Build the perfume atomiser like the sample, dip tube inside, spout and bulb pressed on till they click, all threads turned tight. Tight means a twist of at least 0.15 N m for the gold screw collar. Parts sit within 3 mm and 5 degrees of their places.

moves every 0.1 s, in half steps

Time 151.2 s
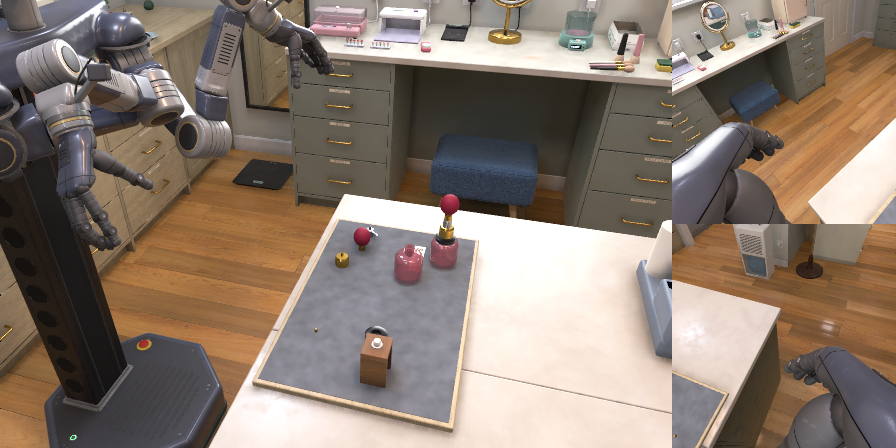C535 R421615430556582510477526406096t515488623i521606624m504606625r487607622l472604602e409604516 L487606553533592477442500418096t515512623i521394624m504394625r487393622l472396602e428629523

R498500501 L498498501
hold
Li501500500r500511501l500502501
Li502500500m501500500r500542494l502524507
Li502500500m502500500r502563467l506554496
Lr503551448l507561468
Ll505539455
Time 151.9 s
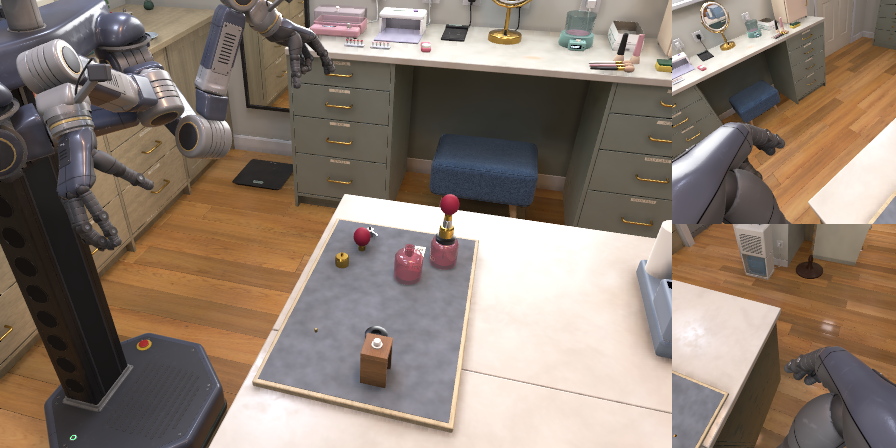C535 R421615430556582510477526406096t515488623i521606624m504606625r487607622l472604602e409604516 L487606553533592477442500418096t515512623i523395624m506394625r489457591l477450598e428628523

Ll501511465
Ll500499484
Lr500499495l500499494
Rm500498500 Ll501500497
Ri498500500m500481499r500489501l500498501
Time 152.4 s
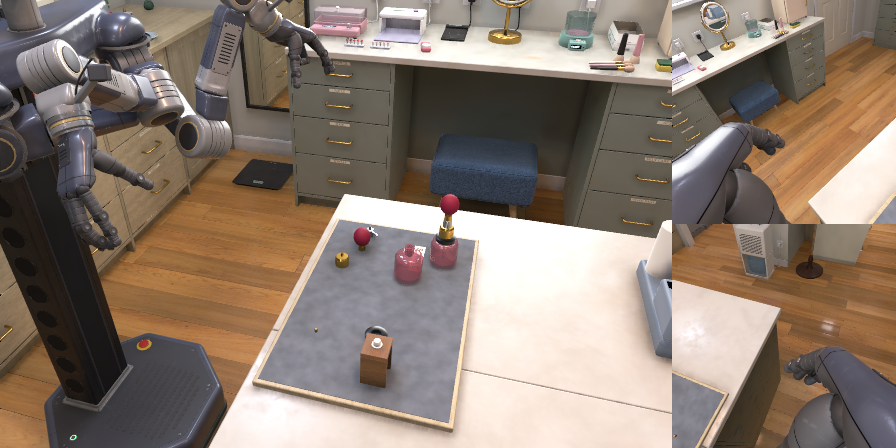C535 R421615430556582510477526406096t515488623i521606624m504606625r487607622l472604602e409604516 L487606553533592477442500418096t515512623i523394624m506394625r490460567l479461561e428628523

Ri496500500m500456485r500458494l502476507 Lr500500499
Ri495500500m502445462r502437467l506446496
Rm502459456r503449447l507439468
Ri498500500m502482469r502476457l505461455
Rl501489465
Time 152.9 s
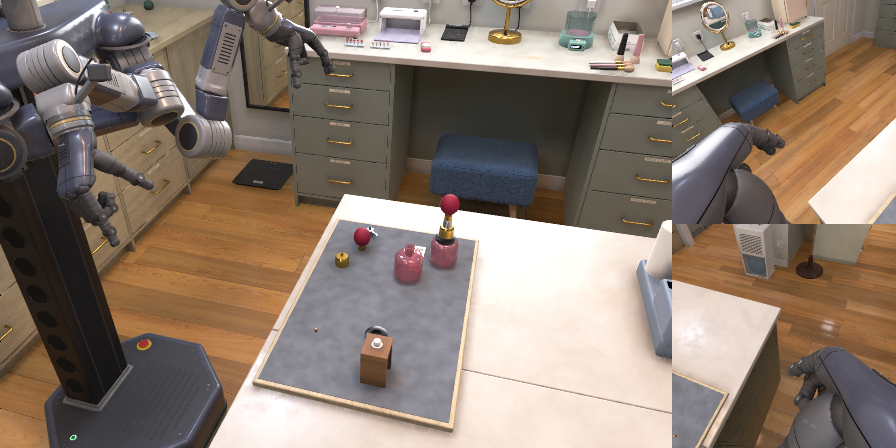C535 R421615430556582510477526406072t515488623i516604624m506544582r490539575l479538577e409604516 L487606553533592477442500418096t515512623i523394624m506394625r490460566l479461560e428628523

Rm500499494l500501484
Rm500500495r500500498l500501494
Rr500501496l501500497 Le505506507
Rr500501496 Le513510519
Rr500500498
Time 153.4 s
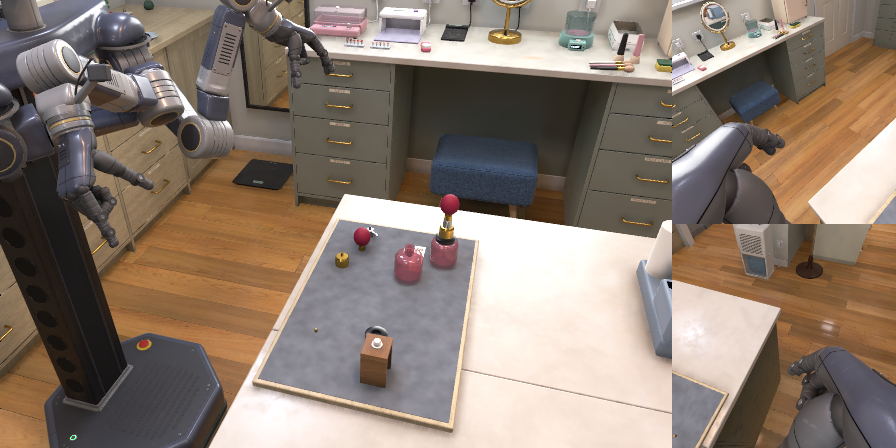C535 R421615429556582510477526406072t515488623i516605624m506544574r490540568l479539560e409604516 L487606553533592477442500418096t515512623i523394624m506394625r490460566l479461560e429629525

Rr500501499
hold
R496498500
Rr500500499
hold
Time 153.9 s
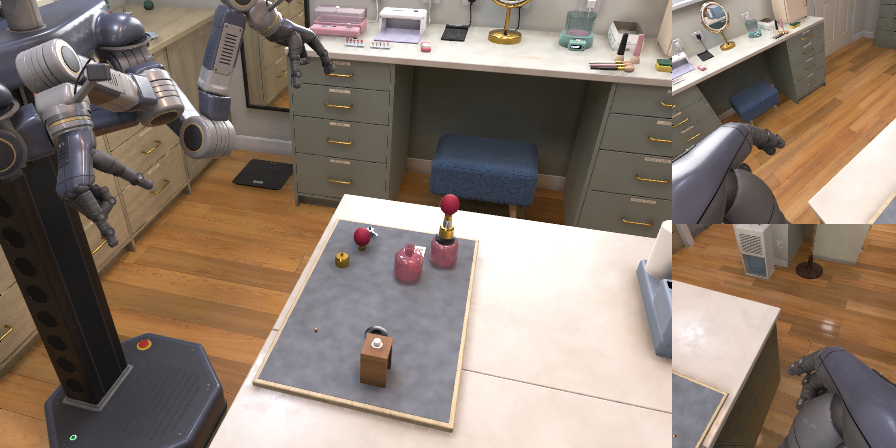C535 R421615429556582510477526406072t515488623i516605624m506544574r490540566l479539560e409604516 L487606553533592477442500418096t515512623i523394624m506394625r490460566l479461560e430630525

B501501499
B505505495
L498500501 B512514487
B519523478
B527531470
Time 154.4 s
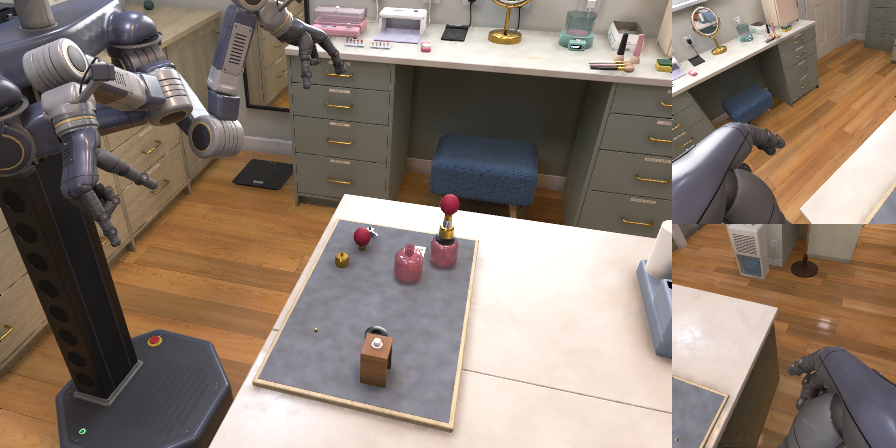C535 R423615430557582507473527408072t515488623i516605624m506544574r490540566l479539560e414604517 L495606551532592475438500421096t515512623i523394624m506394625r490460566l479461560e436630526

B533537464
B538542459
B541545455
B542546454
B541546454
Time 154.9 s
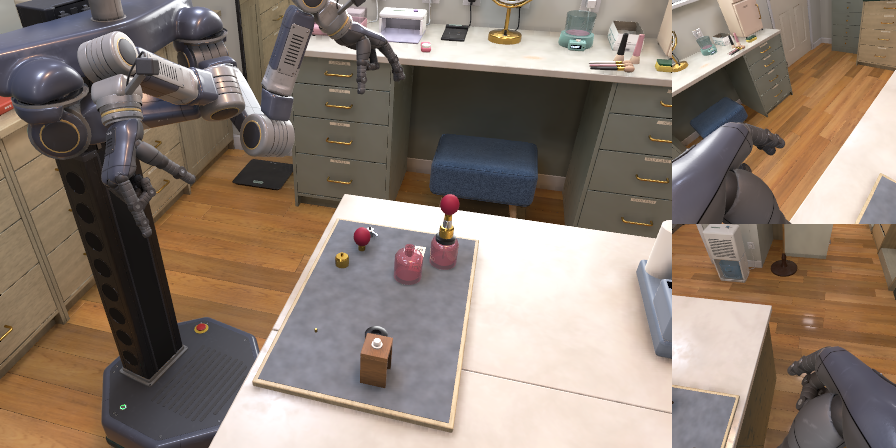C535 R435615435557582497458526413072t515488623i516605624m506544574r490540566l479539560e439604522 L527606542527592470426500433096t515512623i523394624m506394625r490460566l479461560e462630527

B540544456
B536540460
B531535466
B525528473
B518520480
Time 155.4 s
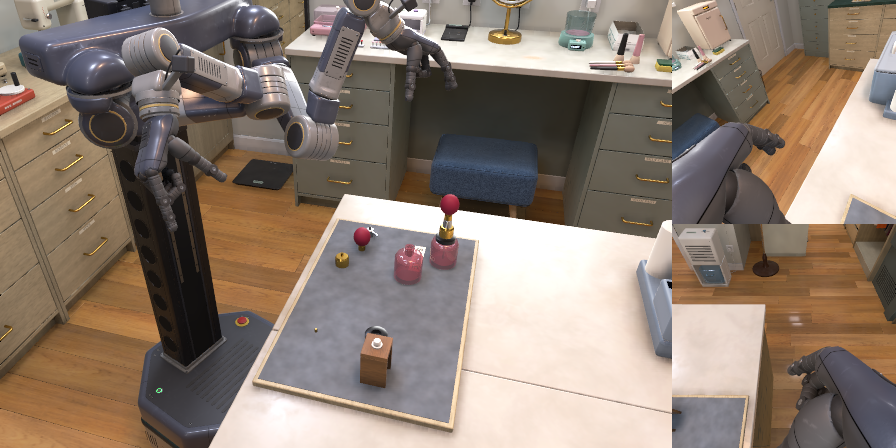C535 R445615437556582490446526420072t515488623i516605624m506544574r490540566l479539560e462604522 L550606531522592467418500443096t515512623i523394624m506394625r490460566l479461560e485630524

B510512488
hold
hold
hold
R500500500
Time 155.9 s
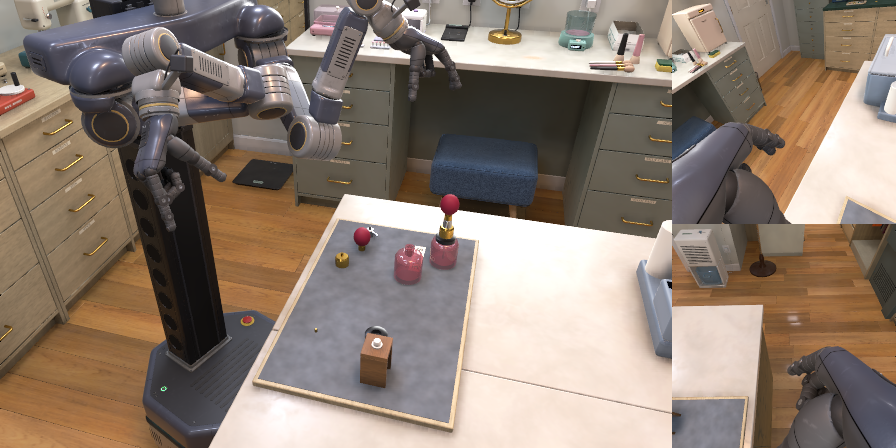C535 R444614437556582489446527420072t515488623i516605624m506544574r490540566l479539560e465604522 L550606529523592467417500444096t515512623i523394624m506394625r490460566l479461560e488630523

hold
hold
hold
hold
R501504502500494500500t500502501i500498501 L502504496502504499500t500498501i500504501m500502500
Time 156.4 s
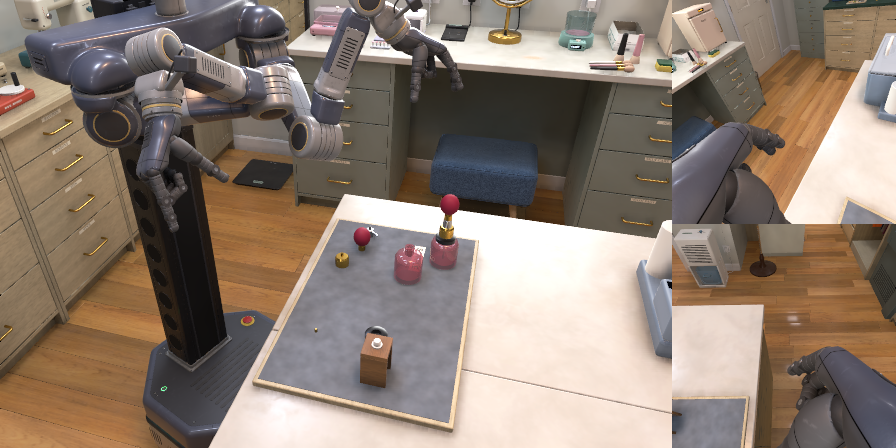C535 R445615437556582489446526420072t515488623i516605624m506544574r490540566l479539560e465604522 L551606529522592467417500445096t515512623i523395624m506394625r490460566l479461560e488630523

R510510499500488503500t500510501i500490501 L511512488506510498500t500490501i500514501m500511500e489502496
R521518497500480506500t500512501i500488501 L524522479511520498500t500489501i501514501m500512500e474502488
R531524496501472507500t500513501i500488500 L530528471513526497500t500486501i501511500m500512500e476506491
R534528497499466508500i499488490 L529534469514528495500t500488500i500509500m500512500e482516497
R534530497499466508500i500488485 L526536472515530492500t500495500i500504500m500505500e487524503
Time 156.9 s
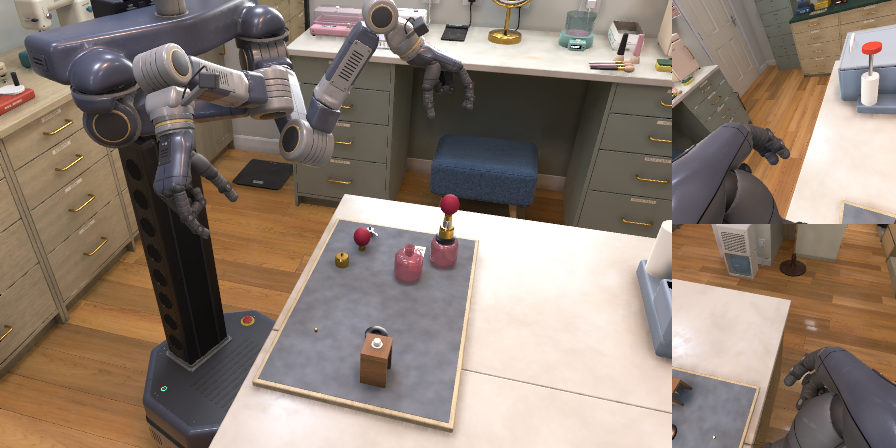C535 R453621436551586503466524409046t515504626i515585620m506544574r490540566l479539560e465605522 L559614522518595473407508465067t515495625i524413626m506412625r490460566l479461560e483632521

R534530497498466507500t500501497i500496492 L522536473516532491500t500495500i500504500m500505500
R536528498497464508500t500505493i500498494 L519536476515530490500t500495500l500500499
R536528498497464508500t500508488 L514536480512530489500t501479499i499509500m500510499r500500498l500500498
R536530498497466508500t499504493 L511536482512530489500t500496500i500502500m500503500r500500499l500500499
R536530498497466508500t499503492 L510536484514530488500t500504500i500499500m501500500l500500501
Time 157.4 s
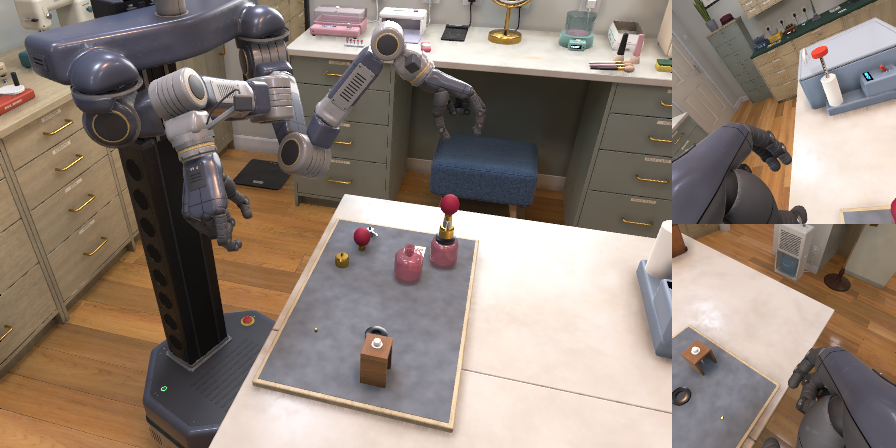C535 R463630436540590517496520402037t515511615i515580611m506544574r490540566l479539560e465607521 L564625516520596481402520496049t516483624i523419626m506418625r490460565l479461559e481641525

R537530497495466507500t500502499i500498499l500500499e502506493 L507538483512530487500r500500501l500500501e495522512
R537530497495466507500t501509500i501492498m500500498r500500498l500500498 L504538486511528488500m500498500e497544530
R536528498495466507500t500502497i500499500m501500500r501500500l500501500 L501536486509528486500
R537528500494466505500t500505498i500496499m500500499r500500499l500500499 L499538490508528485500
R537530500494466505500t500497496i499505501m500500501r500500501l500500501 L496538493508528485500
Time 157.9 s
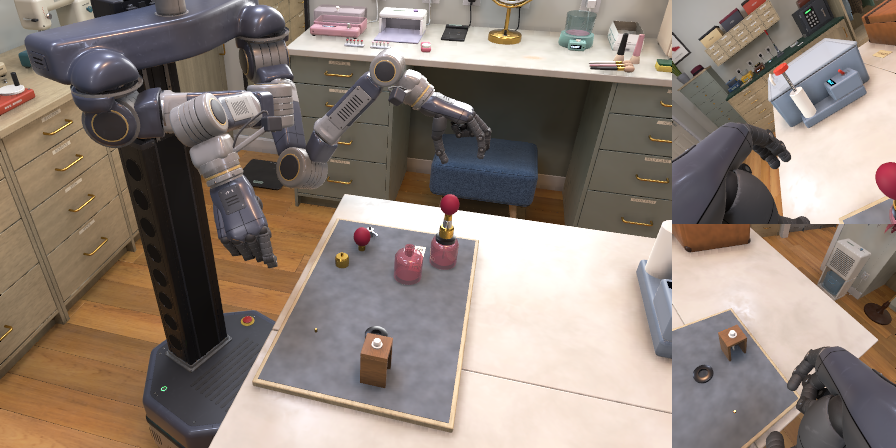C535 R474639435527593524528516405028t515517611i516576610m506544573r490540565l479539559e466609519 L565636512528595484408531525060t515491625i524416626m506416625r490460566l479461560e479653533

R536530498494466505500 L495538494508528485500
R536530498493466504500 L492538494505528485500
R537530500493466504500 L489538496505528485500
R537530500491466505500 L489536499505528485500
R535530501493466504500e501514489 L484538500502526485500
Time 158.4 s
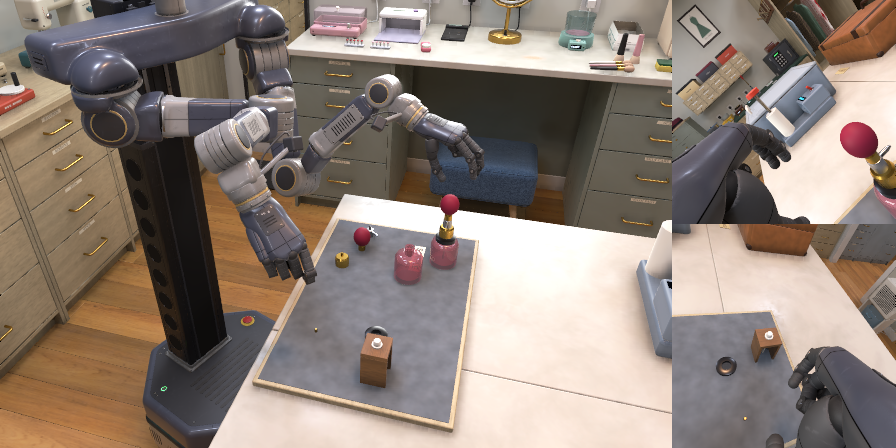C535 R484648435514596524557513419034t516514609i515580611m506544574r490540566l478539560e466615516 L563646510537591481424542550060t515491625i524416626m506416625r490460566l479461560e474665544

R535530501493466504500e501512489 L481538503500526484500
R537530500491466502500e501514489 L478538506500528484500
R536530498490468501500 L475538508500526484500
R534530499490468501500 L471536509500524484500
R535530501491466502500 L471534512498524486500
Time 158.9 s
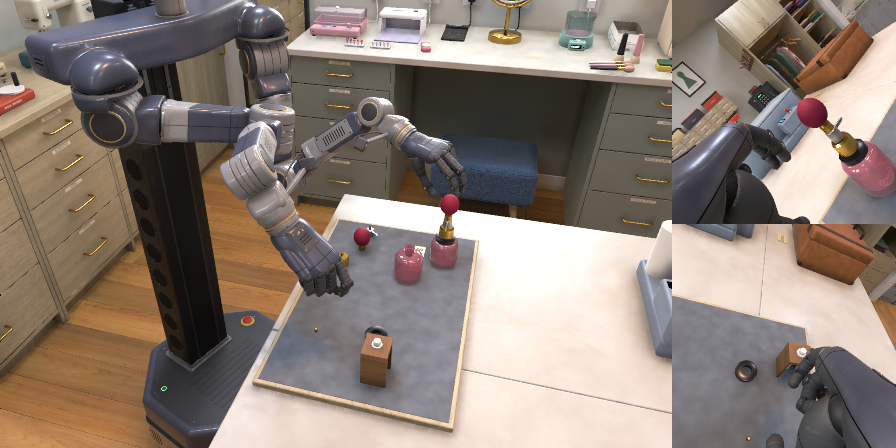C535 R494657434504598519580509441034t516514609i515580611m506544574r490540566l478539560e466619513 L557657512545584471446552566060t515491625i524416626m506416625r490460566l479461560e467676560

R535530501493466501500 L475526511496518490500
R535530501492466499500 L483516507498510494500
R537530500490466498500 L490506504
R536530498490468498500 L496500501
R534530499490468498500e498510480
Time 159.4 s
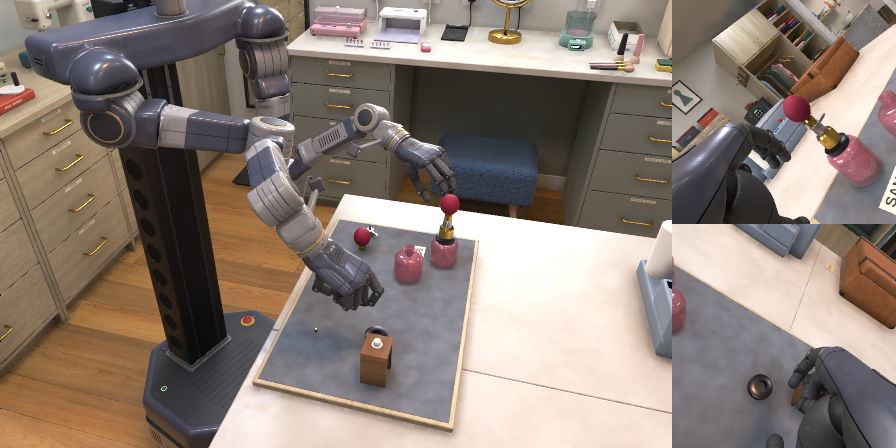C535 R505666434498599511595505469034t516514609i515580611m506544574r490540566l478539560e465624507 L554660513546582467453555569060t515491625i524416626m506416625r490460566l479461560e463679567

R533530501490466498500e499508477
R534530502492466497500e499508474
R534530499492468497500e498512473
R534530499492468497500
R530528501493470495500
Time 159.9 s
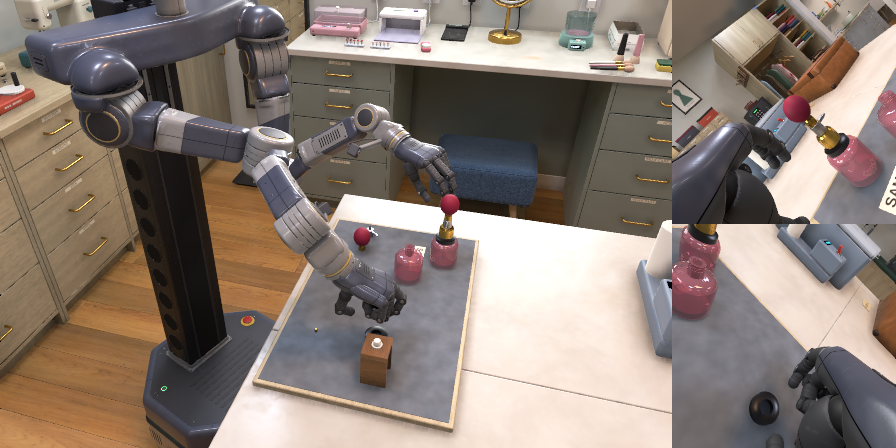C535 R515675434498600503600502501034t516514609i515580611m506544574r490540566l478539560e465627501 L554660513546582467452554569060t515491625i524416626m506416625r490460566l479461560e463679567

R523520501493476495500
R516514500495484497500
R508506501499492498500
hold
hold
hold
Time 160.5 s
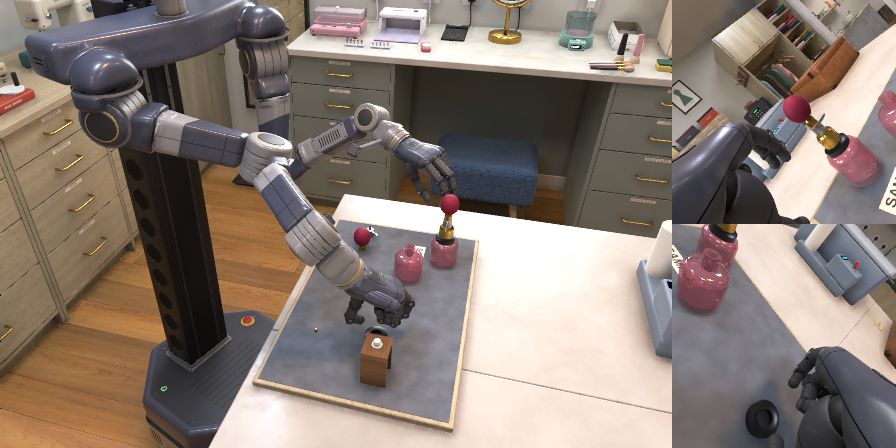C535 R518678433500600500599500511034t516514609i515580611m506544574r490540566l478539560e464629497 L554660513546582467452555569060t515491625i524416626m506416625r490460566l479461560e463679567

hold
hold
R496498501 L496498501
hold
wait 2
Re496510495
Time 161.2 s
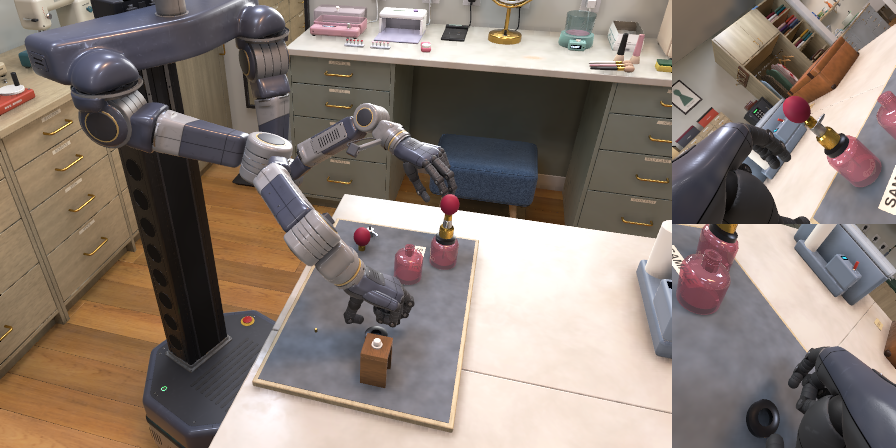C535 R518677433500600500599500511034t516514609i515580611m506544574r490540566l478539560e464629497 L554660513546582467453555569060t515491625i524416626m506416625r490460566l479461560e463679568

R497498500e488532489
Re481548485
Re477550480
Re476546479
Re473544476
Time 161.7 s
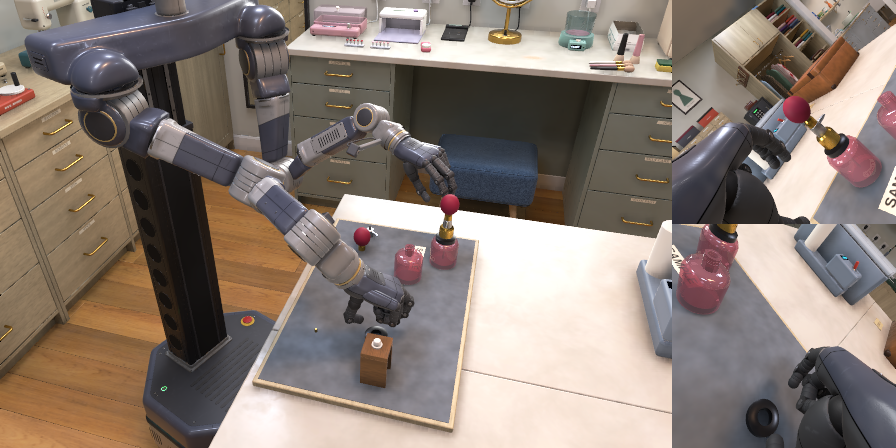C535 R518677433499600500599500511034t516514609i515580611m506544574r490540566l478539560e459640494 L554660513546582467453554569060t515491625i524416626m506416625r490460566l479461560e463679568

R498498501e472542474
Re472538471
Re471534470
Re469530468
Re470528465
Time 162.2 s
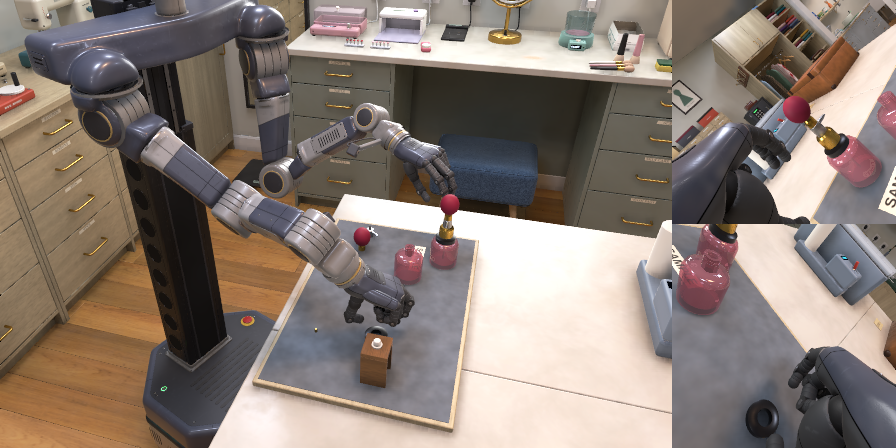C535 R518677433499600500599501511034t516514609i515580611m506544574r490540566l478539560e451650486 L554660513546582467453554569060t515491625i524416626m506416625r490460566l479461560e463679568

Re470524465
Re470520465
Re468516464
Re470512463
Re470510463
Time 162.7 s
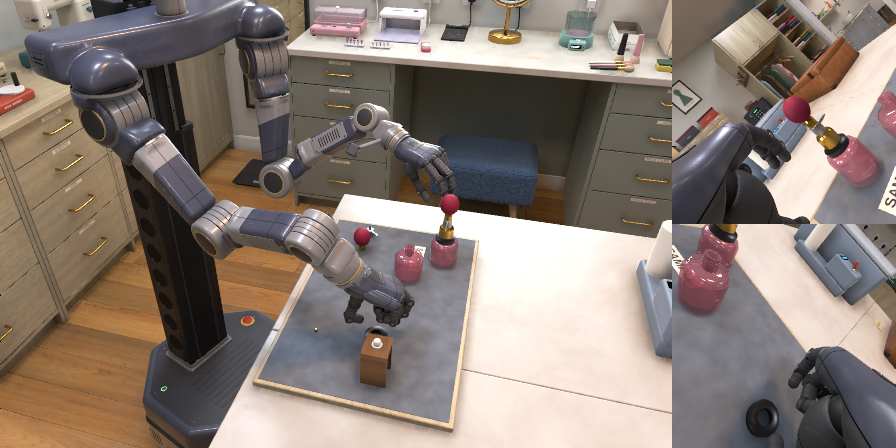C535 R518677433499600500599500511034t516514609i515580611m506544574r490540566l478539560e442656476 L554660513546582467453555569060t515491625i524416626m506416625r490460566l479461560e463679568

Re470508463
Re470504463
Re478500472
hold
R500500503499498498500 L498500501
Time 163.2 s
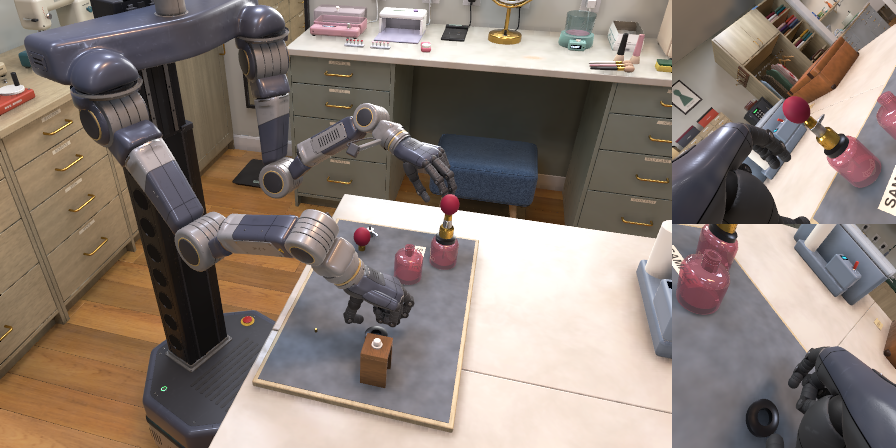C535 R518677433500600500599500511034t516513609i515580611m506544574r490540566l478539560e436657468 L554660513546582467453555569060t515491625i524416626m506416625r490460566l479461560e463679568

hold
hold
R496506501t500501498i500499498
R493516501t500502500i501497500
R492528499t500501498i500499498
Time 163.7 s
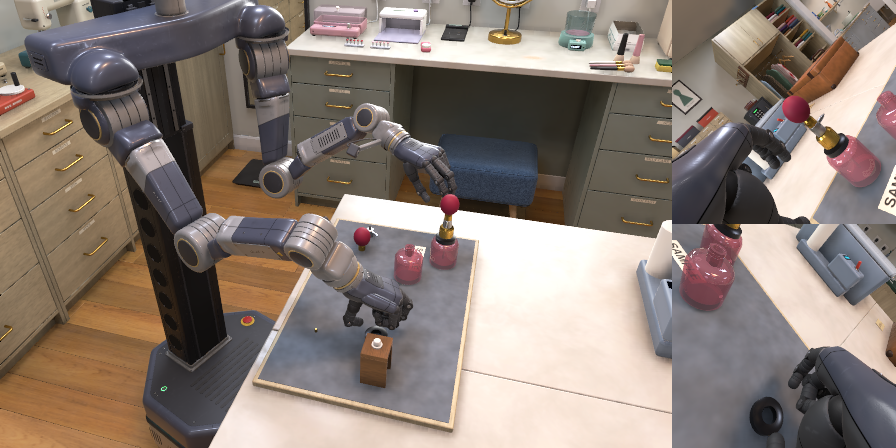C535 R518680433500600500599500512032t516515609i516579610m506544574r490540566l478539560e435658469 L554660513546582467453554569060t515491625i524416626m506416625r490460566l479461560e463679568

R493538501503502500500t500501499
R494538502t500500499
R496532501
R497522500
R498510501
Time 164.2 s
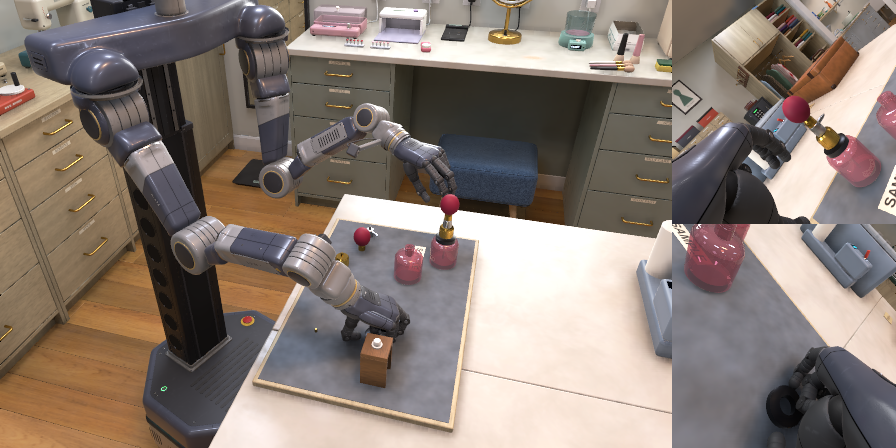C535 R517688433500600501599500511032t516515607i516579608m506544574r490540566l478539560e433661471 L554660513546582467453555569060t515491625i524416626m506416625r490460566l479461560e463679568

R498504501
hold
hold
Rt501503499i501496499
Rt501511499i501489500
Rt500503500i500498500
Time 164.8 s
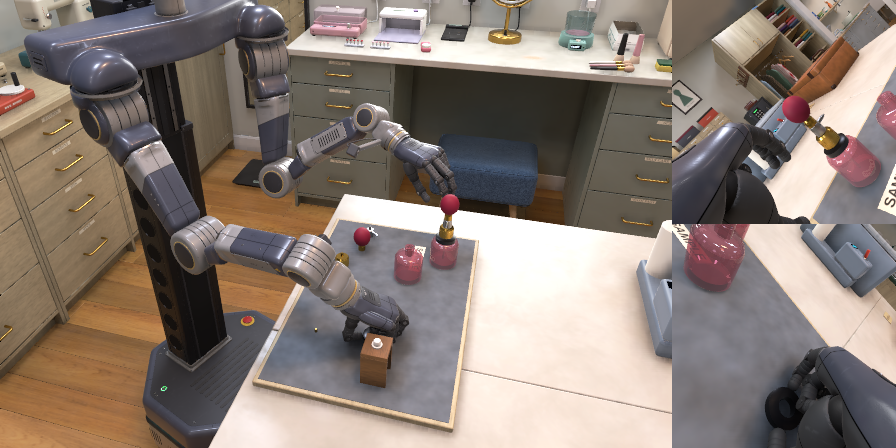C535 R517689433500600501599500511024t516520607i516574608m506544574r490540566l478539560e433661471 L554660513546582467453554569060t515491625i524416626m506416625r490460566l479461560e463679568

Rt500505499i500496499m500500497r500500498l501500498
Rt500505498i501495498r500500497
R497496503m500500497l501500497
R497490503i501494499m500500497r500500497l501500497
R500482503t501505499m500500497r500500497
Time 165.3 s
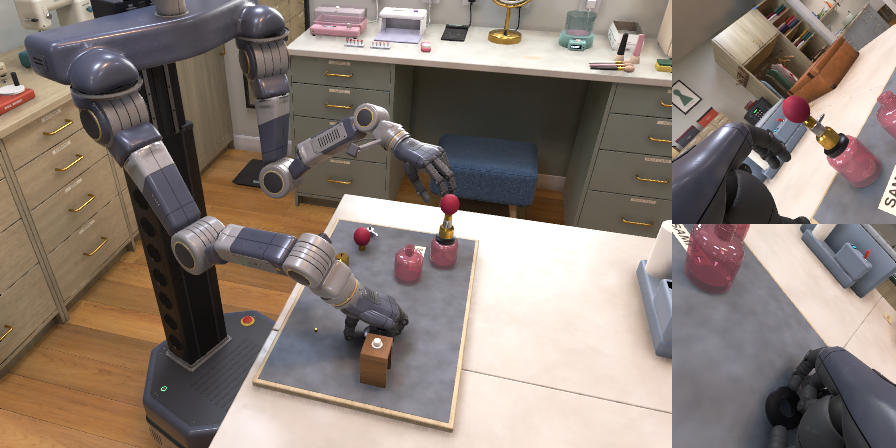C535 R517688433500600501599500511023t516520606i517573607m506544570r490540562l479539556e433661471 L554660513546582467452554569060t515491625i524416626m506416625r490460566l479461560e463679568

R501472507t501507499i501494499m500500497r500500497l500500498
R507456520m500500497r500500497l500500498
R515442538
R521436554m500500497r500501497l500501498
R528438566
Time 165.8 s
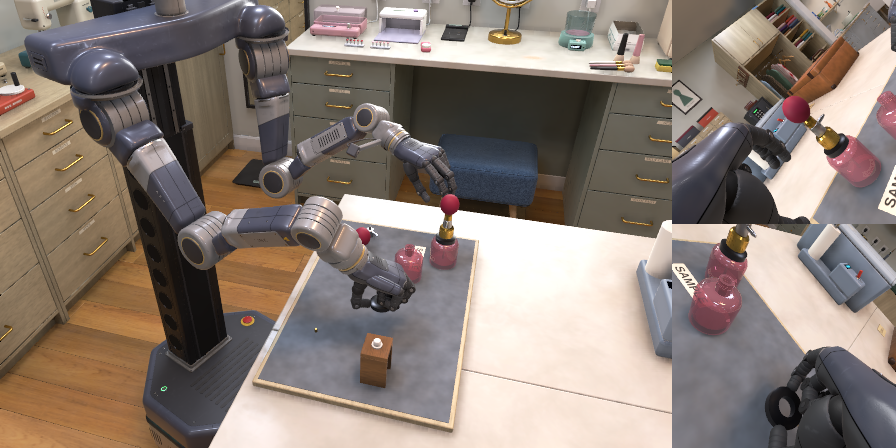C535 R521674443500600501599500511023t516521607i517573607m506544565r490540558l479540553e437659472 L554660513546582467453554569060t515491625i524416626m506416625r490460566l479461560e463679568

R532444573m500500497l500501498
R532452579
R534464582m500501498r499501499l500501499
R534474584
R533488583
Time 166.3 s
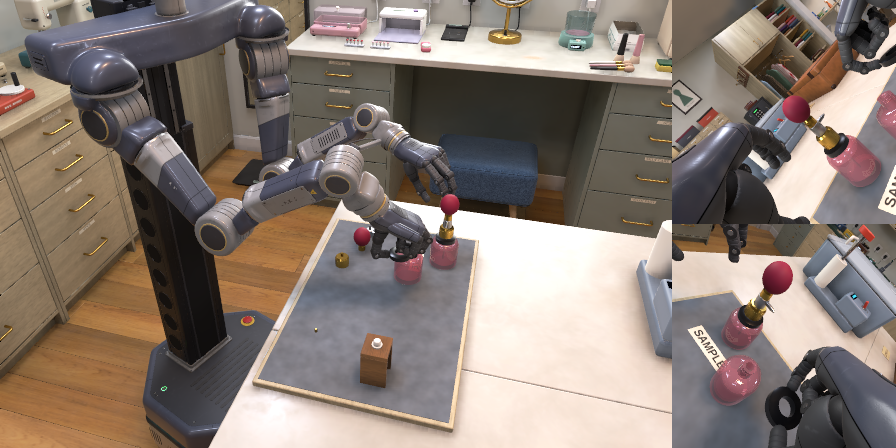C535 R531664465500600501599500511023t516521607i517573607m506545562r490541557l478541551e444655478 L554660513546582467452554569060t515491625i524416626m506416625r490460566l479461560e463679568

R532500576t501507498r500502499l500501499
R523508557
R513508536
R505504517
hold
